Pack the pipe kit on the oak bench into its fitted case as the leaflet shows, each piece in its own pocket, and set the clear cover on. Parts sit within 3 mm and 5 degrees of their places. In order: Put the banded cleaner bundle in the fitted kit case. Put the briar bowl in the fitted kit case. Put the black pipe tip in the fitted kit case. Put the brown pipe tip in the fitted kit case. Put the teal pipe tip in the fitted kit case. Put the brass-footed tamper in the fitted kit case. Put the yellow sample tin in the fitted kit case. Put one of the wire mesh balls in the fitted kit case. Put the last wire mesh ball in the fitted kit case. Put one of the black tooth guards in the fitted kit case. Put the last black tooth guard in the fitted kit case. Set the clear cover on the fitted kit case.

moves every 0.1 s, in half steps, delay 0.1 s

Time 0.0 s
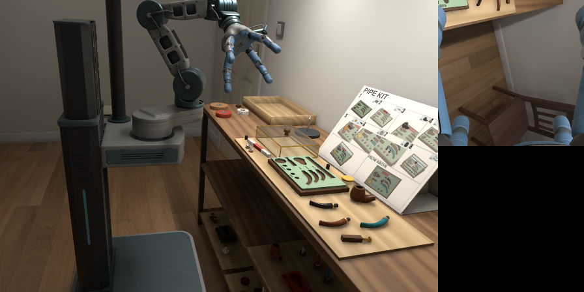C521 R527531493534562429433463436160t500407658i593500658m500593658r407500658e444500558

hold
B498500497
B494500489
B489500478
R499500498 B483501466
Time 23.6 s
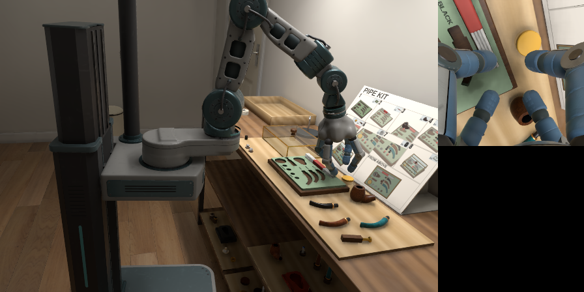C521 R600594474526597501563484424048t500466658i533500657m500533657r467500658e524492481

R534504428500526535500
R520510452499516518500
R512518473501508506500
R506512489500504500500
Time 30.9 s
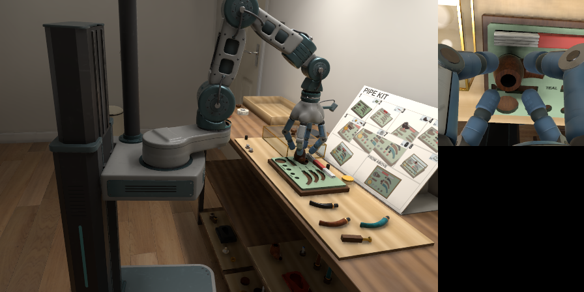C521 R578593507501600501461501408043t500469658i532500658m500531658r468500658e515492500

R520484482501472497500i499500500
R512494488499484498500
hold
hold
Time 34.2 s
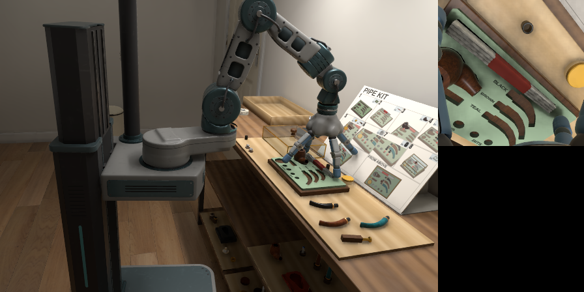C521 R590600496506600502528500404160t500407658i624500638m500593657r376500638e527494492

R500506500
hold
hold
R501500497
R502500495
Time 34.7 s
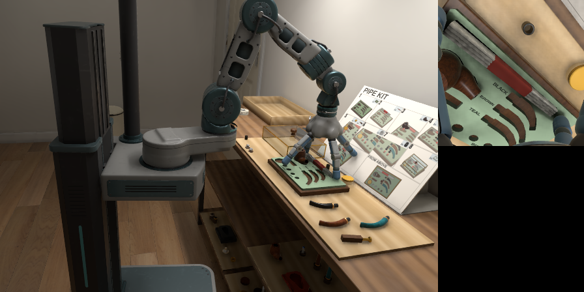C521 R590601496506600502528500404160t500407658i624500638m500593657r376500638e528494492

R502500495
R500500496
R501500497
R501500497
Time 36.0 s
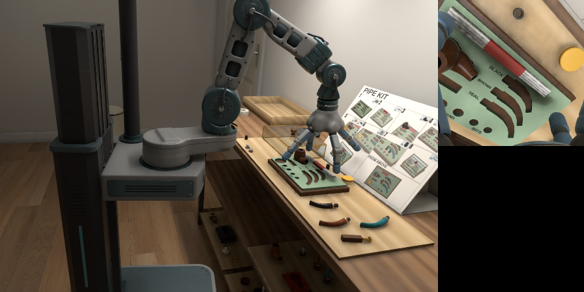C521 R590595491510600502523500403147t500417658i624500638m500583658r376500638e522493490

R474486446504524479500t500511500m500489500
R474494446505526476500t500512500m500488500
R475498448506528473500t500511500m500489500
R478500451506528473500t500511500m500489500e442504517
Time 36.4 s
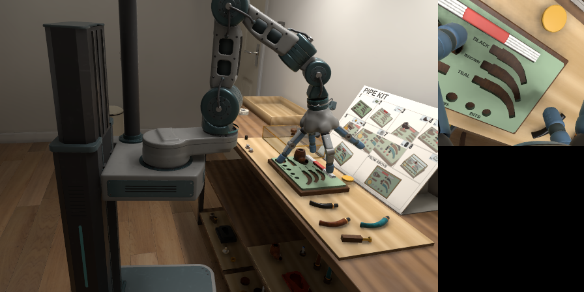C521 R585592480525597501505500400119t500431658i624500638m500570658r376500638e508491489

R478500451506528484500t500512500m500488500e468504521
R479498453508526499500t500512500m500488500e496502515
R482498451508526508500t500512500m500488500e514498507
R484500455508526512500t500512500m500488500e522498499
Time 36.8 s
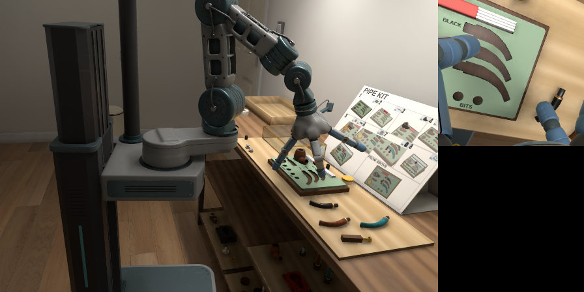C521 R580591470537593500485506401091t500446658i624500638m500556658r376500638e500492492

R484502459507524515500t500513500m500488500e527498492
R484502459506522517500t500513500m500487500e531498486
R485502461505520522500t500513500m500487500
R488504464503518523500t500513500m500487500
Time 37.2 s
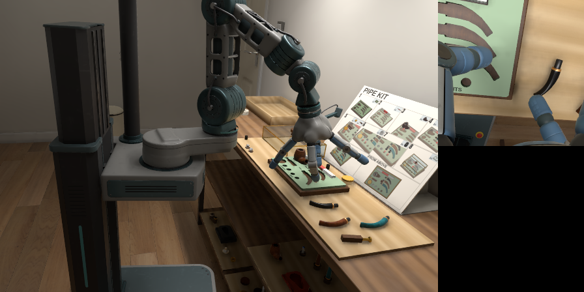C521 R577592460527596499467509406060t500463658i624500638m500542658r376500638e506491491

R490504467502516523500t500513500m500487500
R489504470501516522500t500511500m500487500
R490508474500514515500m500488500
R492512477500510511500t500504498m500496498r500500501
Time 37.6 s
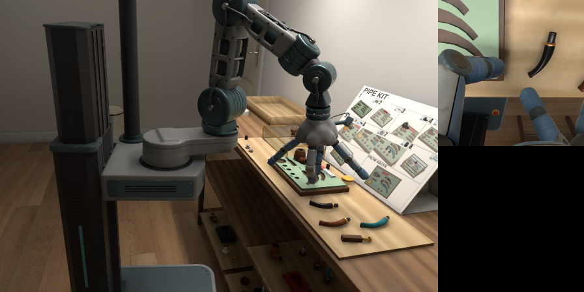C521 R573593453510599499454504411029t500479658i624500638m500526658r376500638e513491485

R494514481501508506500t500504498i497500502m500495497r503500503
R495514485500506504500t500501500i500500499m500497500r499500500
R493514485499506503500t500499501i501500499m500498501r499500499
R494514487499506503500
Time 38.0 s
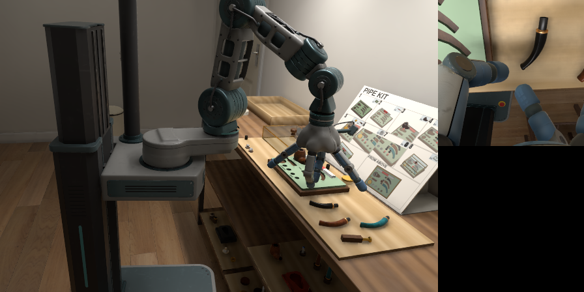C521 R572595449505600499448502415016t500484657i622500640m500519656r377500639e517492482

R494512487499506503500
R497510488501504502500
R497510493501502502500
R498508496
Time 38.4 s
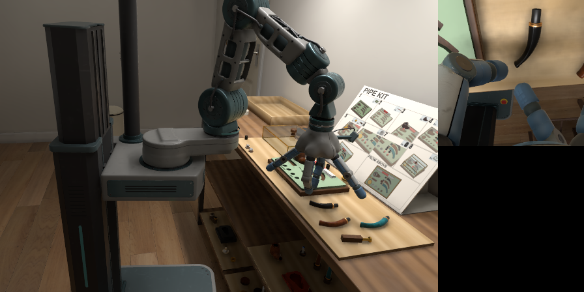C521 R571598446503600499445501417017t500482657i624500638m500518657r376500638e519492479

R500506500
R500506500500502500500
R499506498
R499506498
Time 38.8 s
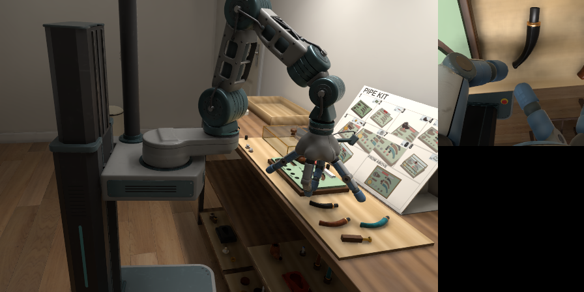C521 R571600446502600499444500417017t500482657i624500638m500518657r376500638e520492479

hold
R500504500
R500504500
hold
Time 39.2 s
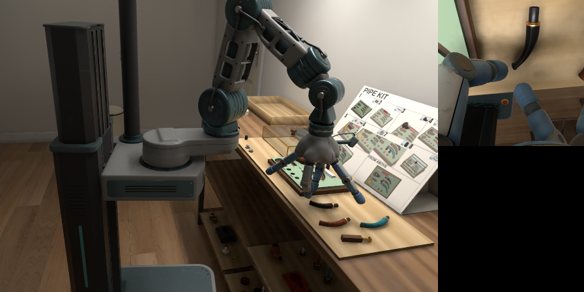C521 R570601445502600499444500417017t500482657i624500638m500518657r376500638e521493478

R500502500
R500502500500502500500
R499504498
hold
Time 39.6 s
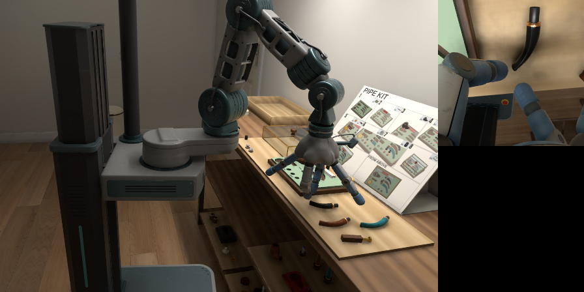C521 R570601445502600499443500418017t500482657i624500638m500518657r376500638e521493478

hold
R500502500
hold
hold
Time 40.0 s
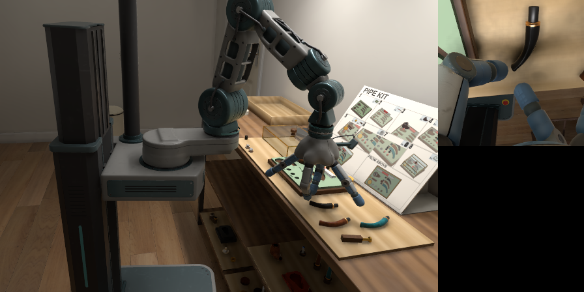C521 R570602445502600499443500418017t500482657i624500638m500518657r376500638e521493478

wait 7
R505514496
R511526491
R510528493
R505520496
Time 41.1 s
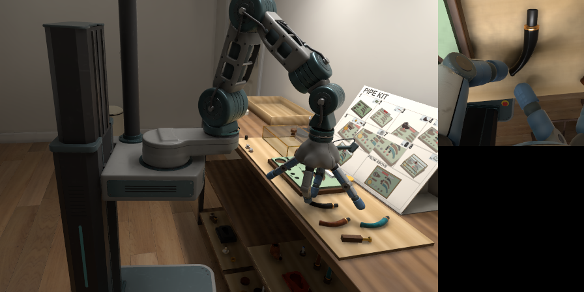C521 R571605444502600499443500418017t500482657i624500638m500518657r376500638e524494476

R500510500
R500504500
hold
Rt500505500m500495500
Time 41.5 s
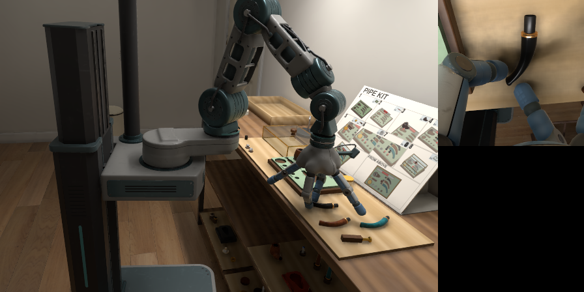C521 R572607444502600499443500418017t500482657i624500638m500518657r376500638e526494474

hold
Rt500505500m500495500
Rt500505500m500494500
Rt500505500m500494500
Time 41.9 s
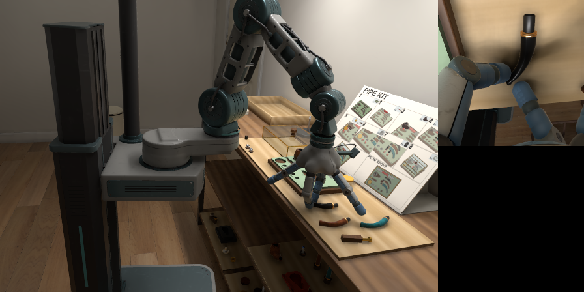C521 R572607444502600499443500418010t500487658i624500638m500516658r376500638e526494474

Rt500505500m500493499
Rt500501500m500497499
Rt500503498i497500502m500493496r502500502
Ri494500505r504500504
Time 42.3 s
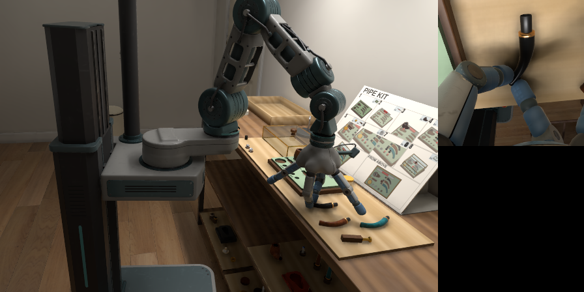C521 R572607444502600499443500418004t500491658i624500638m500514659r376500638e526494474

Rt500504498i493500506m500492496r505500505
Rr505500504
Ri495500504
Ri494500504r503500502
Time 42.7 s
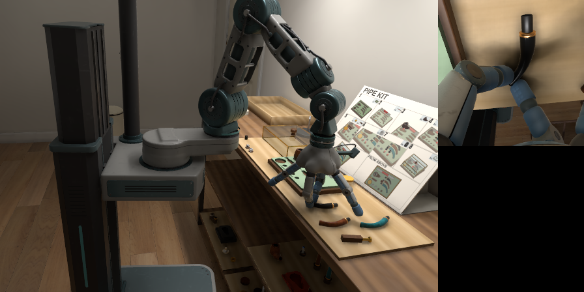C521 R572607444502600499443500418003t500491658i618500643m500513658r381500642e526494474

Rr505500504
R501500502r506500504
R501494502
R501478502500496500500
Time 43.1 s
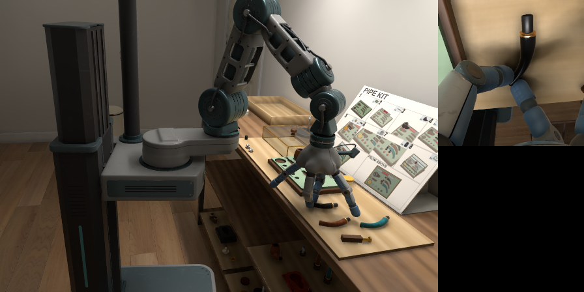C521 R572607444502600499443500418003t500491658i612500647m500513658r386500646e526494474

R502462504500490500500
R511452519499470503500
R519452538497446503500
R525464546497430503500
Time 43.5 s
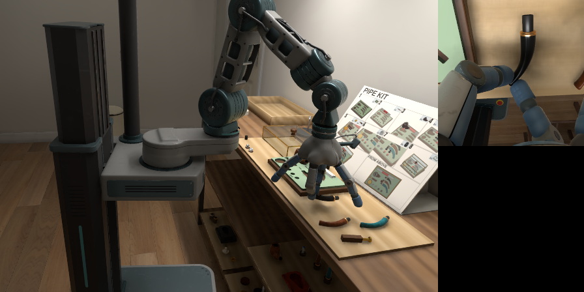C521 R573600446502600499452500412003t500491658i612500647m500512658r389500648e522493478

R523480547498426505500
R523492542498426505500
R522498540498426505500
R521500541498428505500
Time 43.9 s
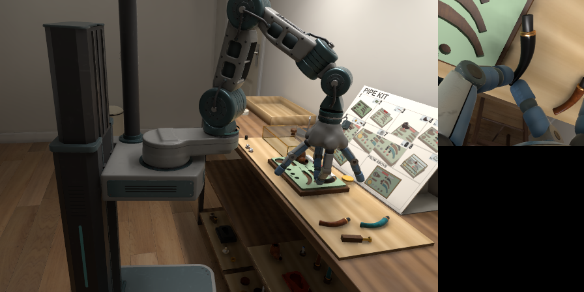C521 R578595455500600497503497400003t500491658i612500647m500512658r389500648e521492482

R521502541500428504500
R522500545501428506500
R524500544501428506500
R524504544501436506500
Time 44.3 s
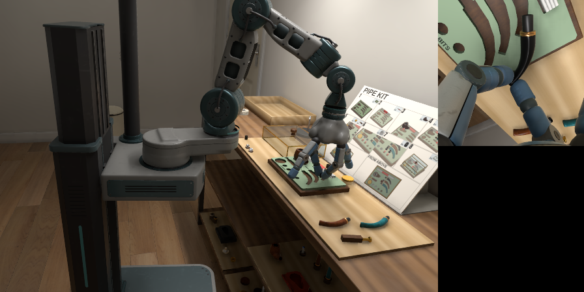C521 R582595464498600495555497416003t500491658i612500647m500512658r389500648e524493483

R521506543500446504500
R515516533501464502500
R507526516500484500500
R502522504500496500500t500505498i500500501m500494498
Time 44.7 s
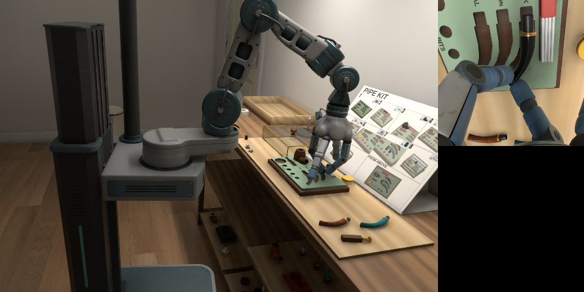C521 R587597473496600494583499444003t500491658i612500647m500512658r389500648e528494485

hold
R500500500
Ri502500498m500493497
Ri505500496
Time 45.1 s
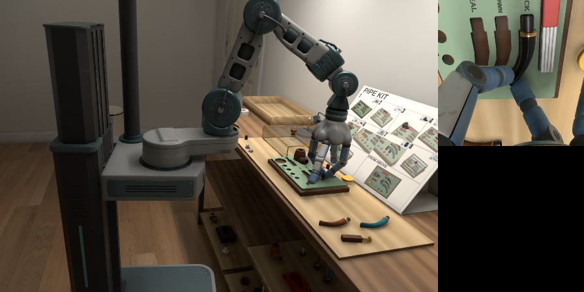C521 R587599473496600493584500446003t500491658i612500648m500513659r389500648e530495485

R502502499500498500500
R501506497500496500500
R501508497500496500500
R500508500
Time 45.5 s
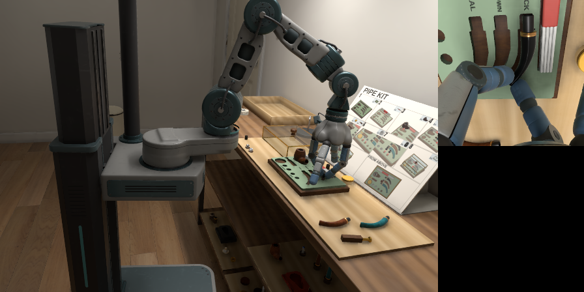C521 R587600473497600493585499447002t500491658i616500645m500513659r389500648e530495485

R501508502
R501508502
hold
hold
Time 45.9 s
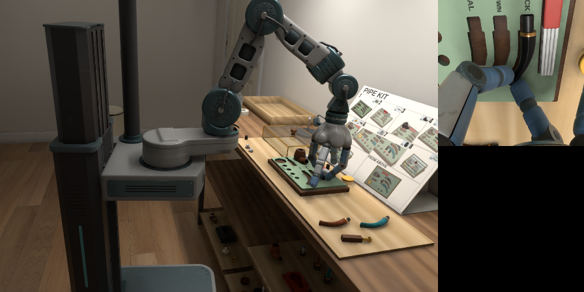C521 R587601473497600493585499448002t500491658i617500645m500512658r389500648e531495485

R498506501t500503498m500496498
Rt500501500m500499500
Rt500498500m500502500
Rt500496500m500504500
Rt500490500i501500499m500508500r498500499
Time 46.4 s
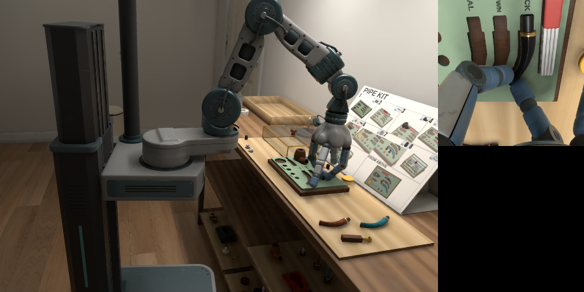C521 R587601473497600493585499448003t500491658i617500644m500513658r389500648e531495485

R500504500t500489500i504500496m500509500r493500495
Rt500490500i505500495m500509500r491500493
Rt500497500i505500495m500508501r491500493
Rt500502500
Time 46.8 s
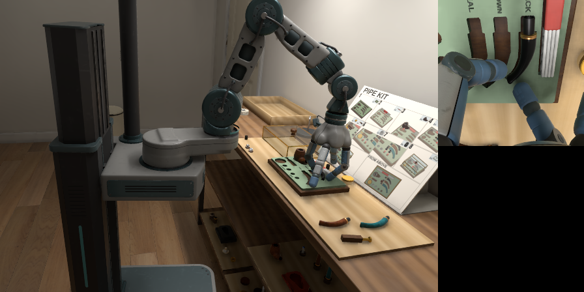C521 R587602473497600493585499448019t500480657i620500642m500518656r383500644e531495485

Ri502500498r496500497
R500498500m500504502
R500492500i501500499r499500499
R498484501i501500499
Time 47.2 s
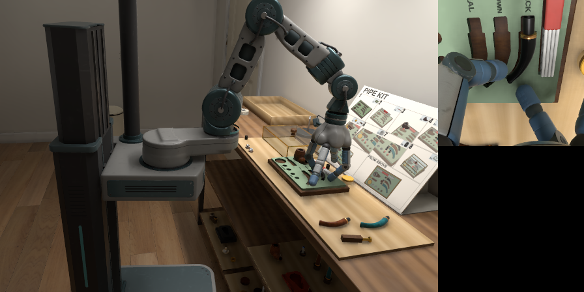C521 R587602473497600493585499448021t500482657i623500639m500522657r376500639e531495485

R495476502m500497500
R494478505m500495500
R495488504
R498498501
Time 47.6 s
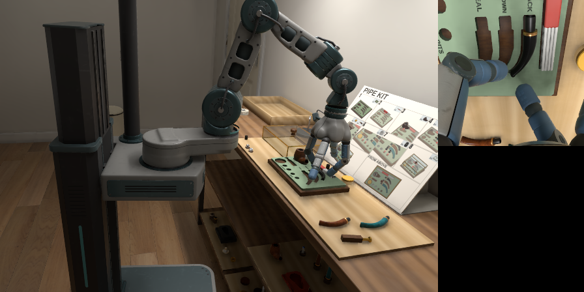C521 R586597474497600493585499448019t500482657i624500638m500520658r376500638e528494485

hold
hold
R497480488500506500500
R491464471500514496500
R479472437500536476500
